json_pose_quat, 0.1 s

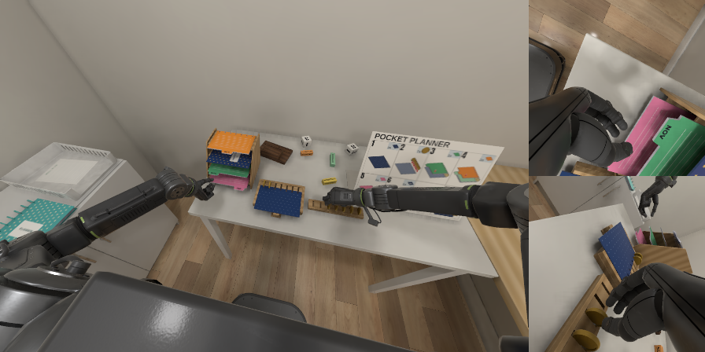R 530 -171 853, 36 12 -93, -3 99 11, 11, tips 12 27 105, 20 51 105, 5 51 105, -9 34 56, -18 33 50. L 495 308 900, 88 -32 -35, 33 -13 94, 14, tips 13 -26 104, 20 -53 105, 5 -53 105, -9 -34 55, -18 -33 50. Base. Camera 128 16 1467, 61 13 -78, 20 -98 0
{"right": {"position": [0.530, -0.171, 0.853], "rotation": [0.181, -0.006, 0.982, 0.059], "gripper": 0.011, "thumb": [0.012, 0.027, 0.105], "index": [0.020, 0.051, 0.105], "middle": [0.005, 0.051, 0.105], "ring": [-0.009, 0.034, 0.056], "little": [-0.018, 0.033, 0.050]}, "left": {"position": [0.495, 0.308, 0.900], "rotation": [0.466, 0.676, 0.470, 0.326], "gripper": 0.014, "thumb": [0.013, -0.026, 0.104], "index": [0.020, -0.053, 0.105], "middle": [0.005, -0.053, 0.105], "ring": [-0.009, -0.034, 0.055], "little": [-0.018, -0.033, 0.050]}, "base": [0.000, 0.000, 0.000]}

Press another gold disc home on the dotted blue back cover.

{"right": {"position": [0.529, -0.171, 0.841], "gripper": 0.012, "index": [0.020, 0.052, 0.105], "ring": [-0.009, 0.033, 0.056], "little": [-0.018, 0.033, 0.049]}, "left": {"thumb": [0.013, -0.026, 0.105], "index": [0.020, -0.052, 0.106]}}
